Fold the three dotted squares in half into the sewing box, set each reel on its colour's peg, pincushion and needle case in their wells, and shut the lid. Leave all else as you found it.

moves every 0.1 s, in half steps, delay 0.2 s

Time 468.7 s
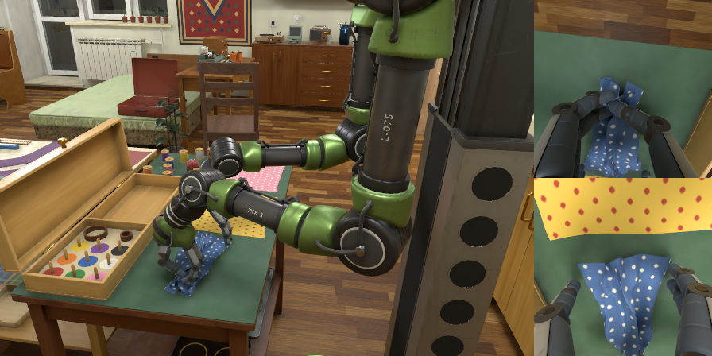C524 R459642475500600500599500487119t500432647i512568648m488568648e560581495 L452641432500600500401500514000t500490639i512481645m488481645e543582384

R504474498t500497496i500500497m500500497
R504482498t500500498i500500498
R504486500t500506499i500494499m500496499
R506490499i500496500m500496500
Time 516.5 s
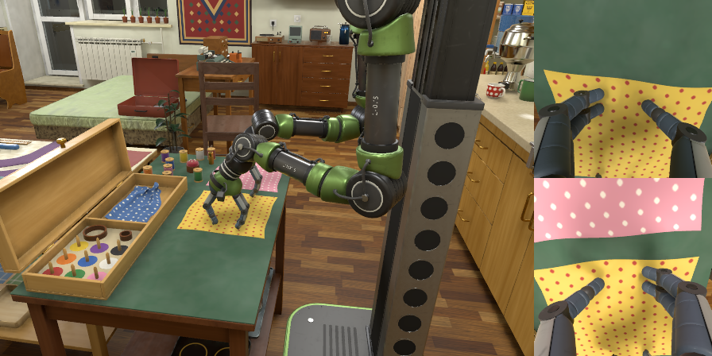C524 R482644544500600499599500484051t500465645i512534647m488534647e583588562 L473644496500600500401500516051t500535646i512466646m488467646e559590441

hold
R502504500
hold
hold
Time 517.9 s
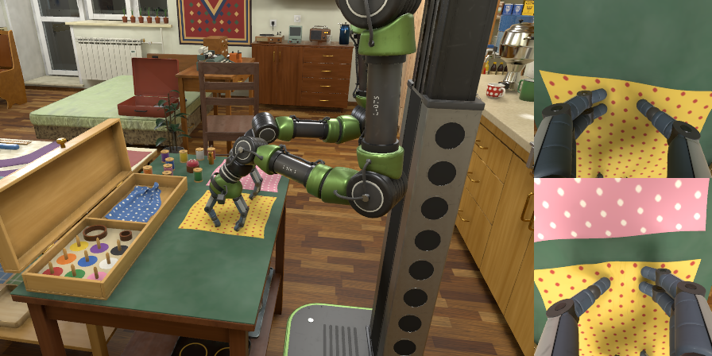C524 R482645544501600499599499484038t500475645i512533647m488527647e582588562 L473645496500600500401500516039t500527646i512470647m488472647e559590441

Rt500505500m500494500 Lt500495500i500505500m500505500
Rt500505500m500494500 Lt500495500i500505500m500505500
Rt500505500m500494500 Lt500495500i500505500m500505500
Rt500505500m500498500 Lt500495500i500506500m500506500
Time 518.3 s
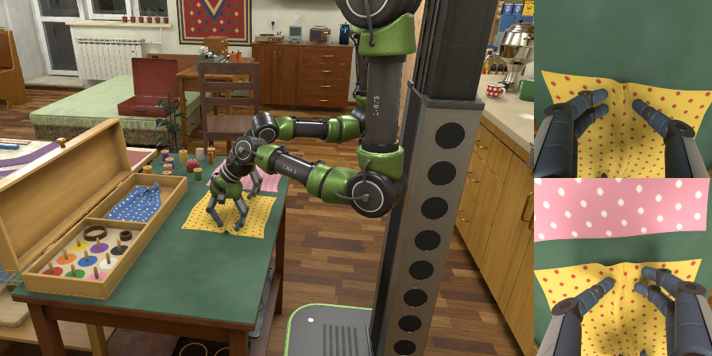C524 R482645544500600499599499484030t500481645i512533647m488522647e583588562 L474645496500600500401500516030t500520646i512471647m488473647e559590441

Rt500505500m500499499 Lt500495500m500501500
Rt500505500 Lt500495500
Rt500505500 Lt500495500i500501499
Rt500505500 Lt500495500
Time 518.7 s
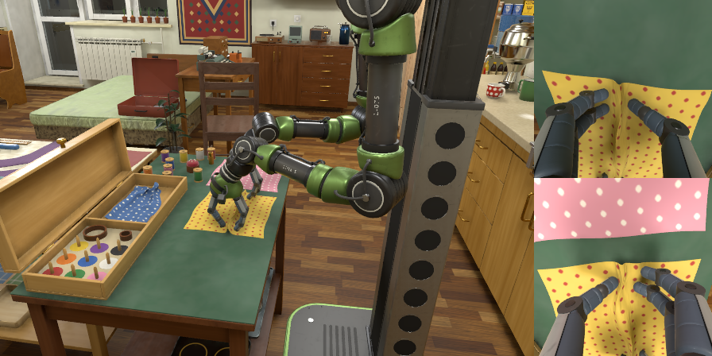C524 R482645544500600499599500484024t500486646i512533647m488522647e583588562 L474645496501600500401501516024t500514646i512472647m488474647e559590441

Rt500506500i500499500 Lt500495500
Rt500506497i500495499m500496499 Lt500495500i500501500m500501500
Rt500518491i500484497m500486496 Lt500495500
Rt500527482i500475493m500477491 L502506498500500500500t500494500m500501500
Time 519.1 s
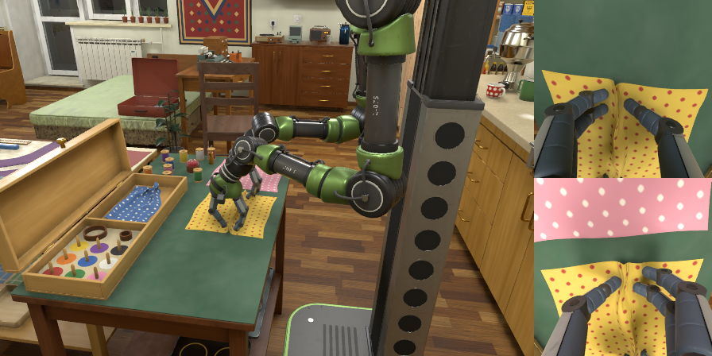C524 R481645544500600499599500484020t500490646i512534647m488521646e583588562 L473645496500600500401501516019t500509646i512472646m488472647e559590441

Rt500525483i500473492m500478490
Rt500520487i500481494m500480491 L502506500t500488493i500510497m500511497
Rm500479491 Lt500477486i500521494m500521494
Lt500471479i500527491m500527490
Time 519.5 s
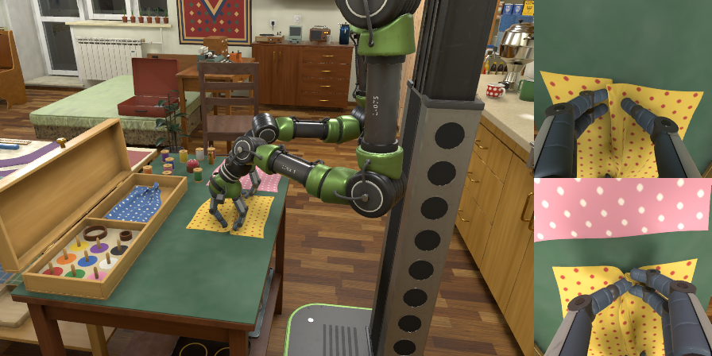C524 R482646544500600499599500484000t500503639i512516642m488513644e583588562 L473645496500600500401500516015t500505646i512473647m488472647e559590441

Rt500519488m500478491 Lt500480485
hold
Rt500519487 Lm500518494
Ri500487495m500477490
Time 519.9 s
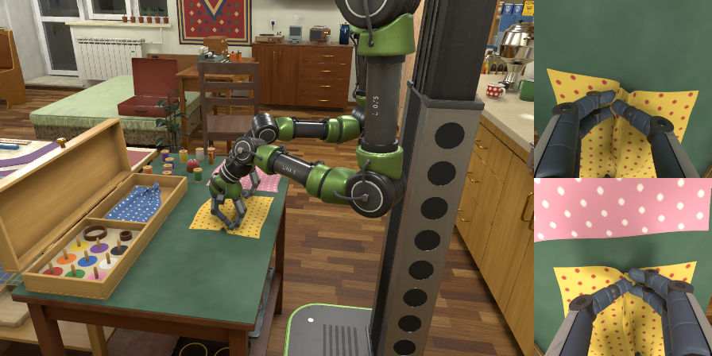C524 R482646544500600499599500484000t500503640i512516643m488514645e583588562 L473646496500600500401500516000t500494640i512483644m488483644e559590441

Rt500520487
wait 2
R502492500t500520486i500486495m500476490 L502494498t500481486
R502484500m500475489 L502486498
R500474498 L502474500
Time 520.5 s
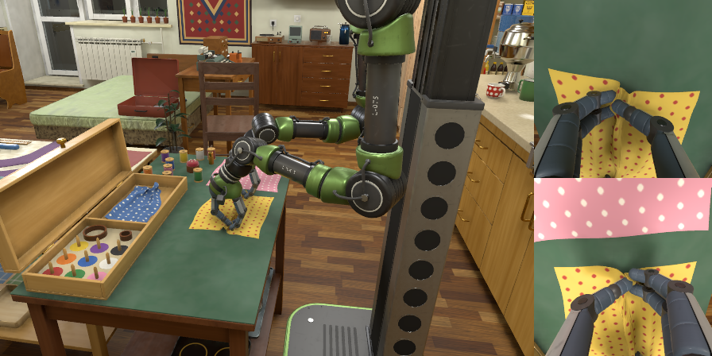C524 R482646544500600499599500484000t500504641i512516644m488515645e583588562 L473646496500600500401501516000t500494640i512483644m488484644e559590441

R500468498 L502468500
R500462498 L500462500i500519493
R502460498 L500460500
R498454496 L498454500
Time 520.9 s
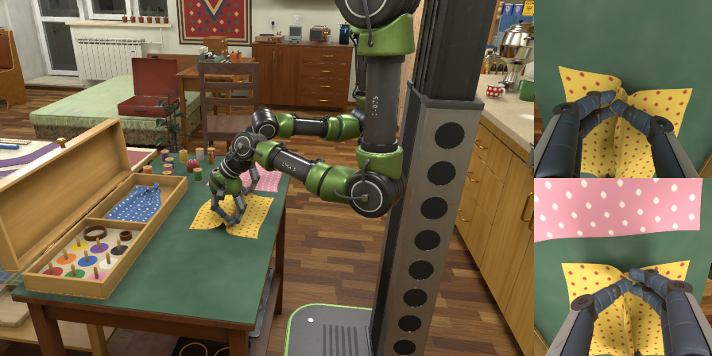C524 R481641544500600499599500484000t500504641i512516644m488514646e583588562 L473641496500600500401500516000t500494640i512483644m488484644e559590441

R496450497 L496450501t500480486
R492444497 L492442499
R487438496 L490438497i500519492m500518493
R483434494500498500500 L485434496i500520492
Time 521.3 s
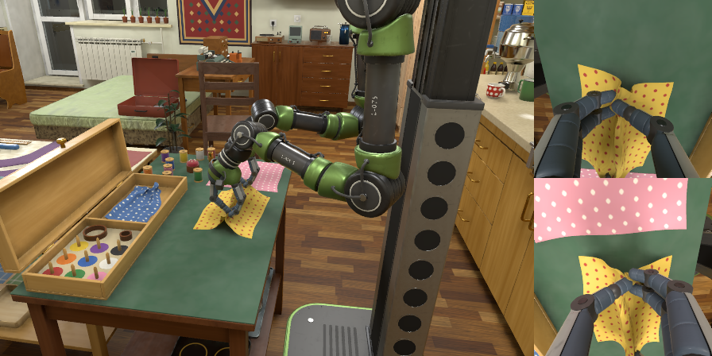C524 R481634543500600499599500484000t500504641i512516644m488514646e582588561 L473634496500600500401500516000t500494640i512483645m488484644e558590442

R481434494 L481434494500498500500
R477438495 L477438495
R475446495 L473444495
R471456494500498500500 L473456495
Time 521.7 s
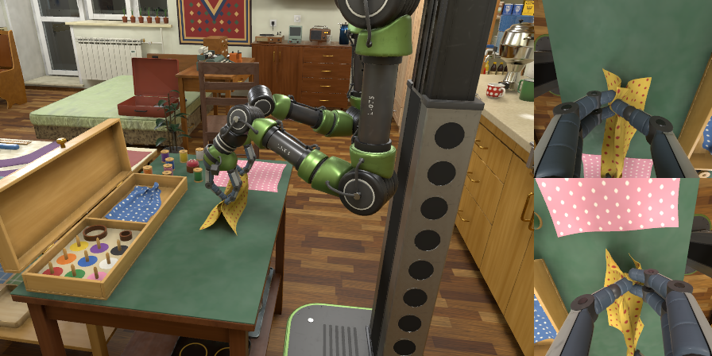C524 R478623543500600499599500484000t500504641i512516644m488514646e577589560 L470623495500600500401500516000t500494640i512483645m488484645e555590444

R469468494 L469468496
R463482495 L465484496500498500500
R457492495 L459492497
R447498497 L449500496
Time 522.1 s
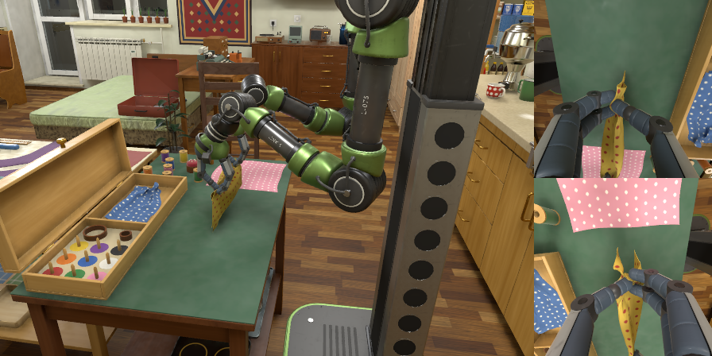C524 R472616542500600499599500485000t500504641i512516644m488514646e568590558 L464616495500600500401500515000t500494640i512483645m488484645e549590448

R437500496 L439500498
R427502497 L429502497
R419502498500498500500 L423502498
R413502499 L417502496
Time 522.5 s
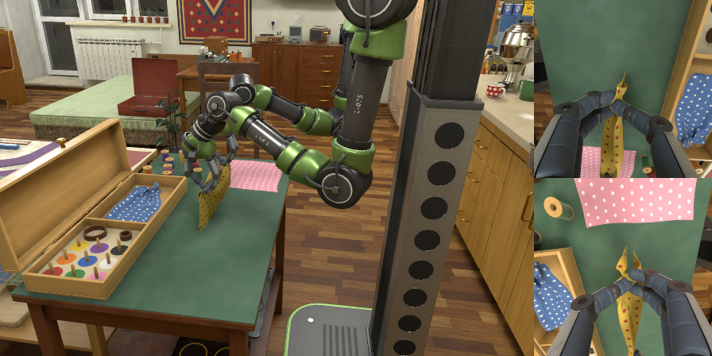C524 R461616541500600499599500485000t500504641i512516644m488514646e558590556 L454616494501600500401501515000t500494640i512483645m488484645e542590452

R411502499 L415504499
R409504501 L411504499
R412504503 L413504501
R414504505 L416504505
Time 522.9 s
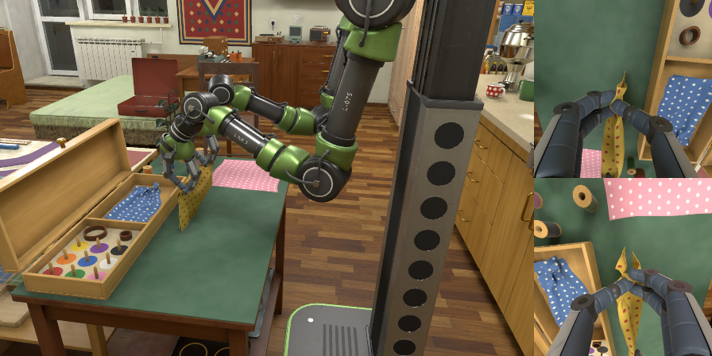C524 R448617541501600499599499486000t500504641i512516644m488514646e548589554 L441617494501600500401501515000t500494640i512483645m488484645e534588456

R418506506 L420504506
R422508508 L424506508
R427510509 L429510509500498502500
R431512509 L431514509
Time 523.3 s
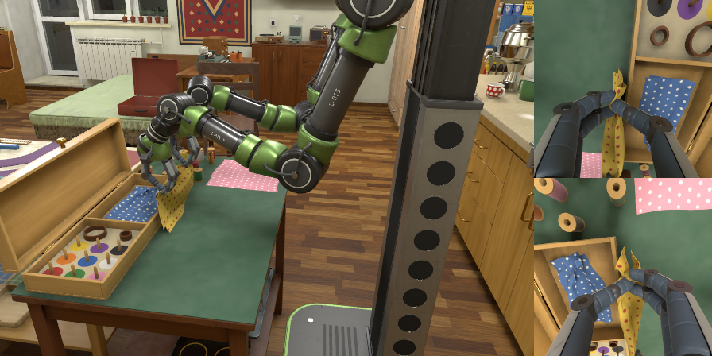C524 R432618542501600499599499486000t500504641i512516644m488514646e531584552 L425618495501600500401501515000t500494640i512483645m488484645e519584460

R433516509 L433516509
R435518508 L435518508
R438520508 L438520508
R444522507 L442522507
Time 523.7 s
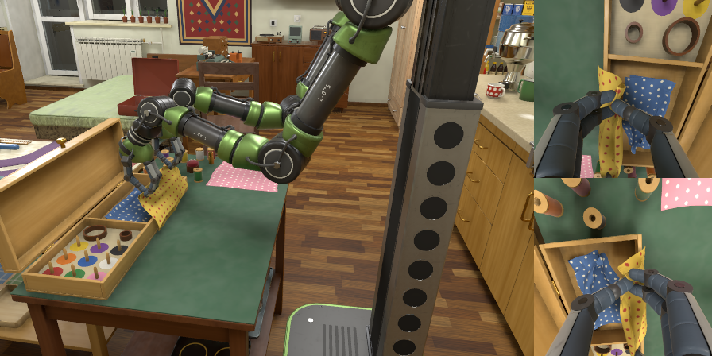C524 R420621543501600499599499486000t500504641i512516644m488514646e521580552 L413621496501600500401501514000t500494640i512483645m488484645e510579463

R448524507 L446524507
R452526506 L452526506
R457528508 L456528506
R461530507i500485494 L460530505
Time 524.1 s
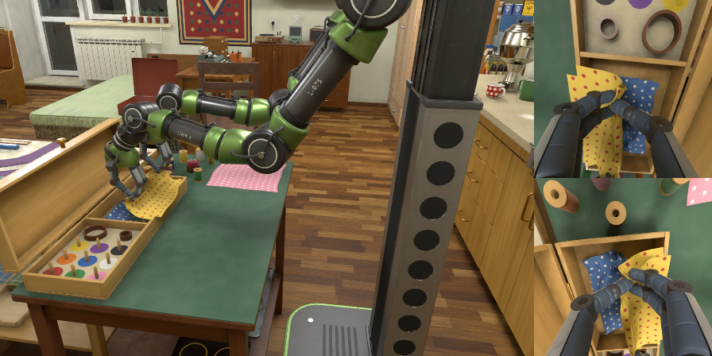C524 R410625544501600499599499486000t500504641i512516644m488514646e513575552 L403625498501600500401501514000t500494640i512483645m488484645e502575466

R465530506 L462530505
R468530504 L466530504
R472530504 L470530504
R476530503 L474532503
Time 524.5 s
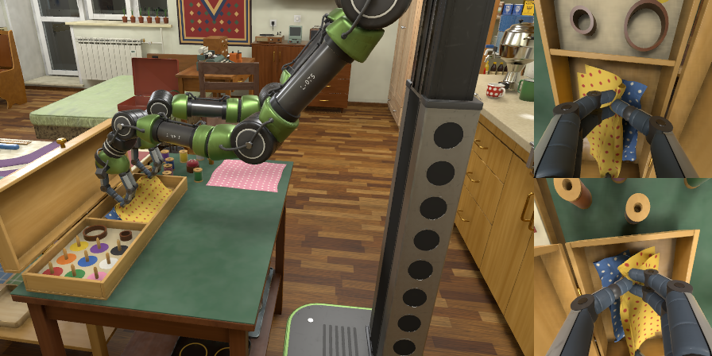C524 R403631546501600499599499486000t500504641i512516644m488514646e507570552 L396631499501600500401501514000t500494640i512483645m488484645e495570467

R478532503 L478530503
R482528502 L482528502
R486522502 L486522502
R494512501 L492512501
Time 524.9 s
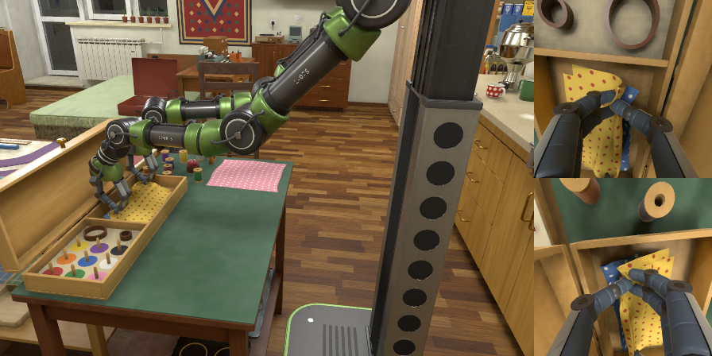C524 R399636546501600499599499486000t500504641i512516644m488514646e503567552 L392636499501600500401501514000t500494640i512483645m488484645e491566468

hold
hold
hold
hold
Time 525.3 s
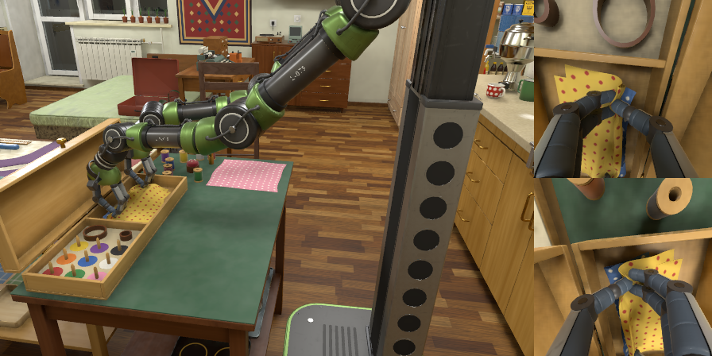C524 R398638546500600499599500486000t500504641i512516644m488514646e500564551 L390638499500600500401500514000t500494640i512483645m488484645e488563469

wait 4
R502498500t500517489i500489496m500479491 Lt500484489i500516494m500515494
Rt500514492i500492498m500481493 Lt500487493i500513496m500511496
R500500500t500511494m500483494 L502498500t500490494i500512496
R498500500t500500499i500494500m500489497 L500498500t500501499i500510498m500508498
Rt500485503i500499501m500499499 L498498500t500518504i500504501m500502501
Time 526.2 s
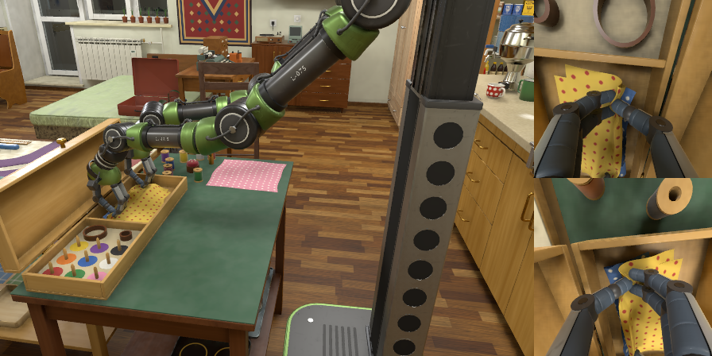C524 R398638546500600499599500486000t500504641i512516644m488514646e500564551 L390638499500600500401500514000t500494641i512482645m488484645e488563469

R498498500t500480504i500500502m500502500 Lt500523504i500501501m500500501
Rt500477504i500504502m500507500 L500498500t500526504i500496501m500496502
Rt500486502i500504501 Lt500515502
Rt500494500 L502498500t500506501
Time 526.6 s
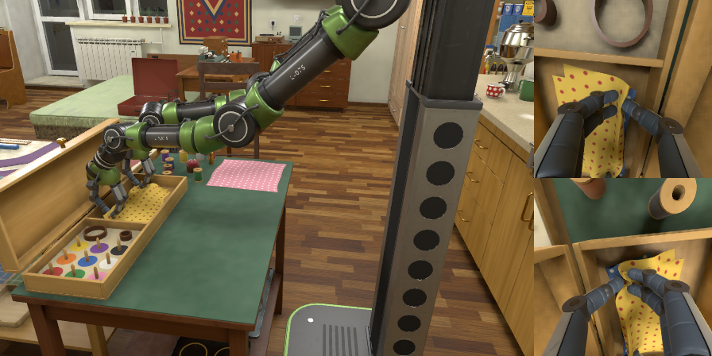C524 R397639546500600499599500486013t500485645i512516646m488515646e499563551 L390639500500600500401500514013t500515645i512484646m488484646e487562470

L500498500t500504501m500498500
R500496500t500497500i500503500m500503500 L500496500t500506501i500498500m500497500
R500490500 L500490500t500507501i500498500
R502480500t500495500i500504500m500504500 L502480500t500510501i500496500m500496500
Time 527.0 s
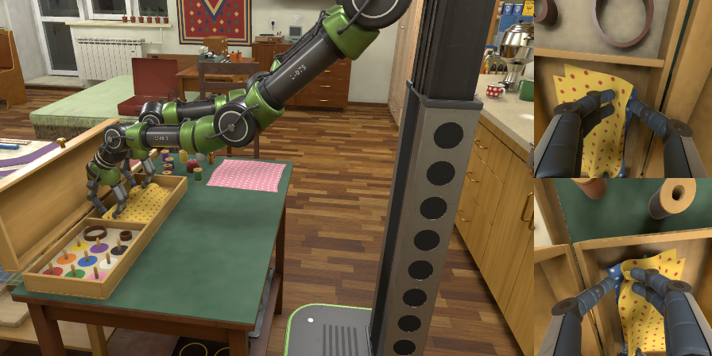C524 R397639546500600499599500486022t500480645i512519647m488519646e498563551 L390638500500600500401500514020t500518645i512481647m488481647e487562470

R504470499 L502470500t500510501
R506462499t500496500i500504500m500504500 L504462499t500510501i500496500m500496500
R506458499 L506456499
R512458498t500496500i500505500m500504500 L514456498t500505500i500496500m500495500
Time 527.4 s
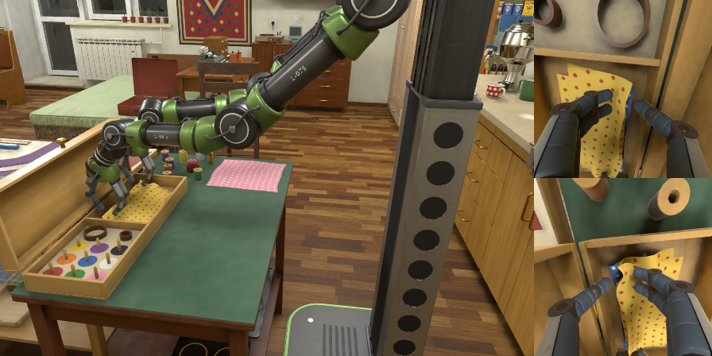C524 R397635546500600499599500486030t500475645i512522647m488523646e499564551 L390635500500600500401500514031t500526646i512477647m488478647e488563469

R522458499 L524458497t500499500
R536458497t500495500i500505500m500505500 L540460495t500500499i500495500m500495500
R554460497 L556460493i500496500
R568460495t500495500i500505500m500505500 L569460491t500503500i500494500m500495500
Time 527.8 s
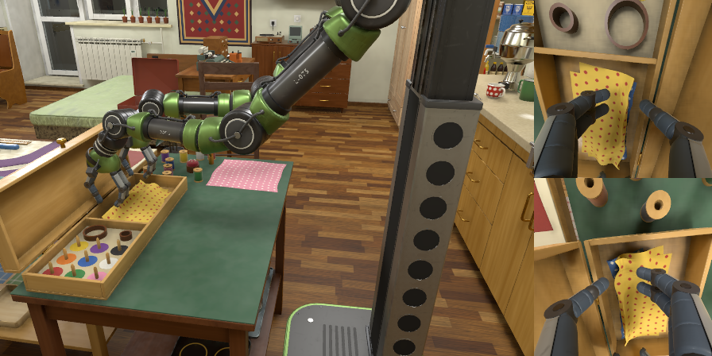C524 R399629546500600499599500486038t500471645i512527647m488527646e502566552 L392628499500600500401500514041t500531646i512474647m488473647e491566469

R576462494 L577462490t500503500i500496500
R572466495t500496500i500504500m500504500 L573466491t500504500i500496500m500496500
R562472496t500498500 L563472490
R544480498 L545480492
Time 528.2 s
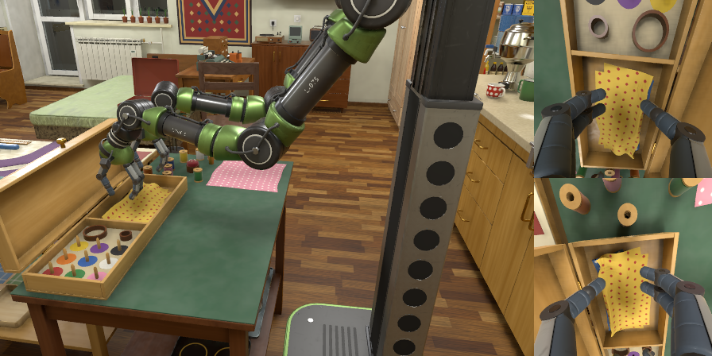C524 R411621545500600499599500486049t500466645i512532647m488532646e514576552 L405621498499600500401499514049t500534646i512468647m488468647e503576465

R524488499
L510494499
hold
hold
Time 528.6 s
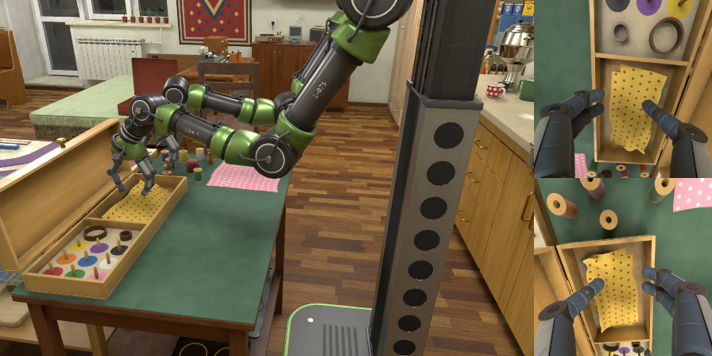C524 R416619545500600499599500486051t500465645i512534647m488534646e519578552 L410619497500600500401500514052t500535645i512467647m488466647e508578464

hold
hold
B500494500
B500484500
B500471500
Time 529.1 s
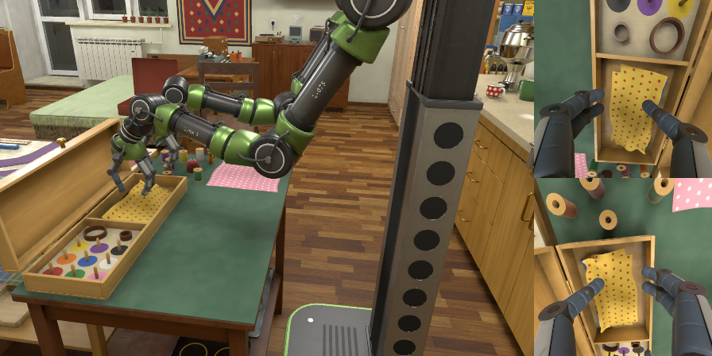C524 R416619545500600499599500486051t500465645i512534647m488534646e519578553 L410619497500600500401500514052t500535645i512467647m488466647e508578465

L503498510 B500461500
B500451500
B500443500
B500437500
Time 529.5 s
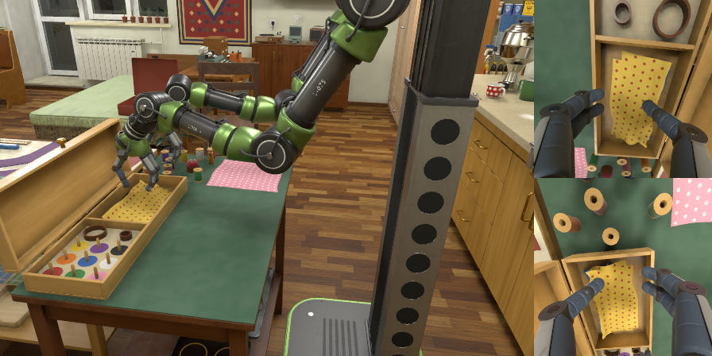C524 R418619557500600500599500486051t500465645i512534647m488534646e521578568 L412619509500600500401500514052t500535645i512467647m488466647e509578480

B500433499
B500432499
B500432500
B500435500
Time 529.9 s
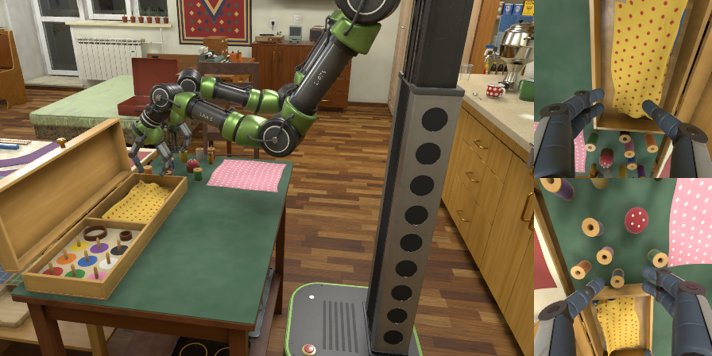C524 R421619584500600499599500486051t500465645i512534647m488534646e524578595 L415619536500600500401500514052t500535645i512467647m488466647e513578507

B500440500
B500447500
B500456500
B500466499
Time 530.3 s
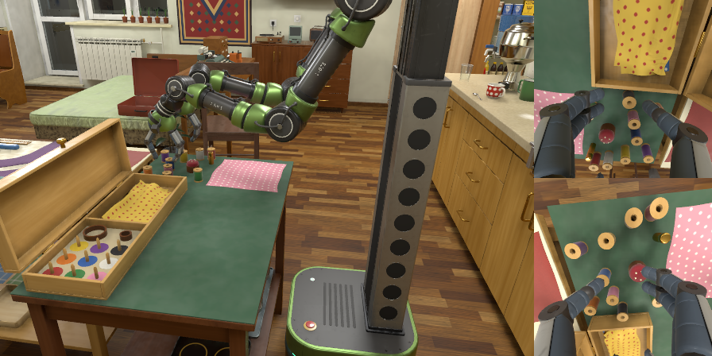C524 R425619611500600499599500486051t500465645i512534647m488534646e527578620 L419619563500600500401500514052t500535645i512467647m488466647e516578532

B500477499
B500489500
hold
hold
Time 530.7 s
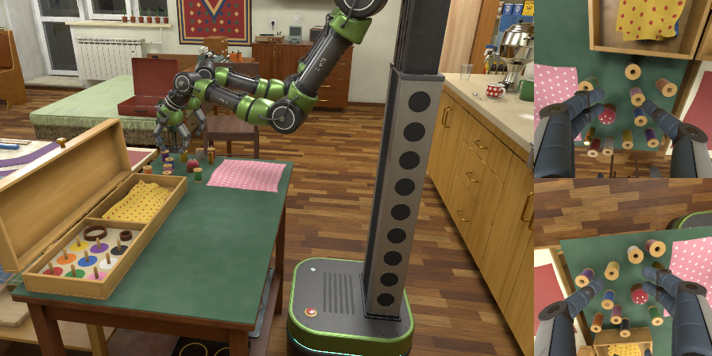C524 R426619624500600499599500486051t500465645i512534647m488534646e529578630 L420619576500600500401500514052t500535645i512467647m488466647e517578542

R517498494 L517500494 B500500500
R538500497 L536500497
R560502496 L558500497
R574500493 L570500493
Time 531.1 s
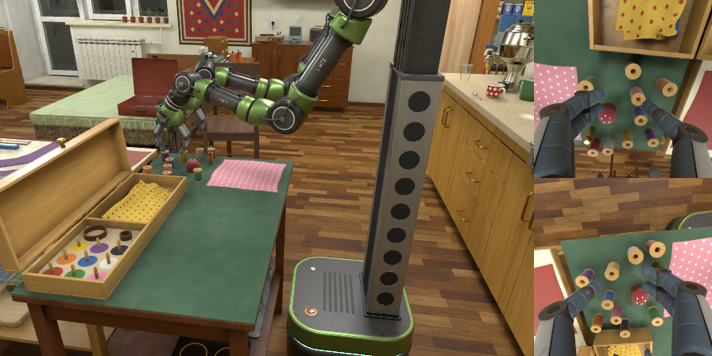C524 R427619623500600500599500486051t500465645i512534647m488534646e531579630 L421619574500600500401500514052t500535645i512467647m488466647e519579542

R583502487 L581502488
R589502485 L585504485
R589504485 L587504485
R587504485 L585506487
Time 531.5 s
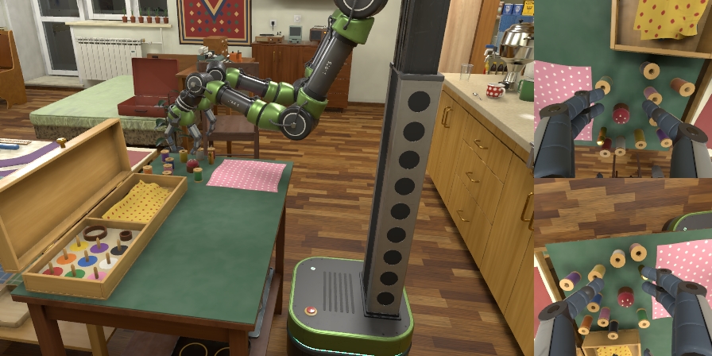C524 R438619622500600499599500486051t500465645i512534647m488534646e539583631 L431619574500600500401500514052t500535645i512466647m488466647e527583539

R585506487 L583506489
R585508487 L583508489
R589512489 L585510489
R591514486 L587514489
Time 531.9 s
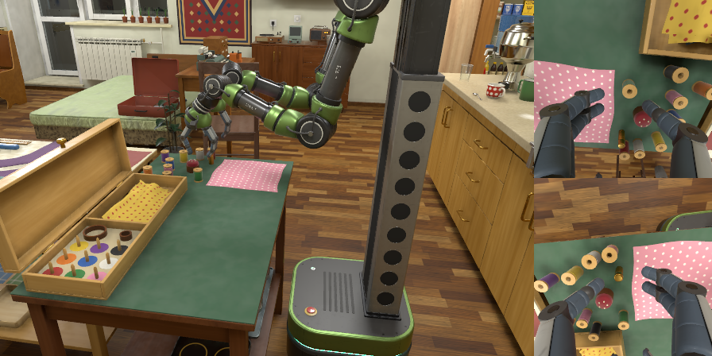C524 R454620619500600499599500486051t500465645i512534647m488534646e555588632 L447620571500600500401500514052t500535645i512466647m488466647e542588534

R593516486 L589516487500502500500
R593516486500502500500 L589518487
R589518489 L589518489
R585518489 L585518489500502498500
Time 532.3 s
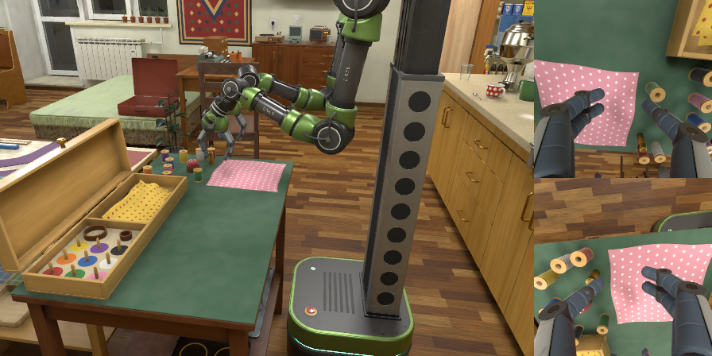C524 R467622617500600499599500486051t500465645i512534647m488534646e566590633 L460622570500600500401500514052t500535645i512466647m488466647e552590530

R579518490500502498500 L577516490
R571516489 L567516489
R559514490 L557514491500502500500
R547510492 L546510494
